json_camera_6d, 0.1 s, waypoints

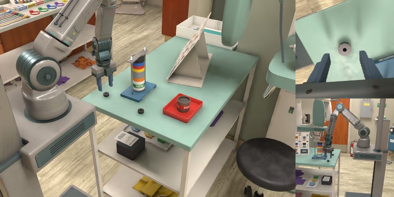R -206 -60 1417, -1 82 57, 74 -38 56, 52. Base. Camera 820, 0 -82 -57
{"arm": {"position": [-0.206, -0.060, 1.417], "rotation": [-0.676, -0.426, 0.602, 0.737, -0.383, 0.557], "gripper": 0.052}, "base": [0.000, 0.000, 0.000]}

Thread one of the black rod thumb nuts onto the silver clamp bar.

{"arm": {"position": [-0.206, -0.052, 1.423], "rotation": [-0.675, -0.426, 0.602, 0.738, -0.382, 0.557], "gripper": 0.052}, "base": [0.000, 0.000, 0.000]}
